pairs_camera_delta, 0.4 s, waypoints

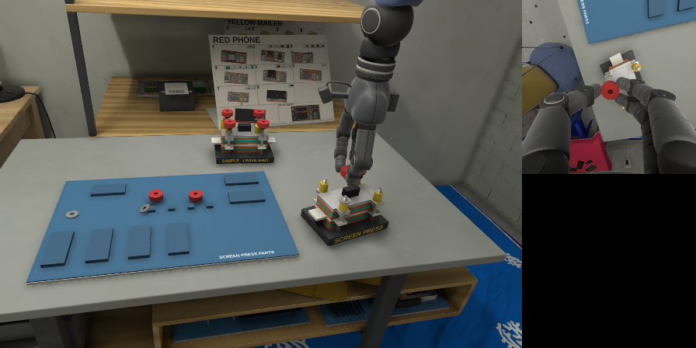R 169 -11 710, -8 85 52, 4 -52 85, 21, tips 0 -23 176, 15 21 178, -15 21 178. Base. Camera 522, 7 -85 -52

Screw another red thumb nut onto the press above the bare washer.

position x=+4 y=+0 z=+0 rotation rx=+0.0 ry=+0.1 rz=-0.5 grip=-14 thumb thumb_x=+0 thumb_y=+11 thumb_z=-4 index index_x=+0 index_y=-9 index_z=-3 middle middle_x=+0 middle_y=-9 middle_z=-3 | base forward=+0 left=+0 turn_left=+0.0
